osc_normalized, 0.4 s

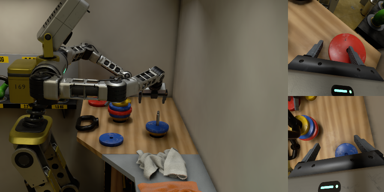R 534 84 163, 0 55 -84, 100 2 1, 110. L 280 405 27, -65 -36 -66, -51 86 3, 79. Base. Camera 330 -1621 813, 9 93 -34, 100 -7 6

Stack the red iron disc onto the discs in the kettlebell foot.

[0.001, 0.002, 0.003, 0.000, 0.000, 0.000, -1.00, 0.307, -0.301, -0.002, 0.040, -0.054, 0.319, -0.41, 0.000, 0.000, 0.000]
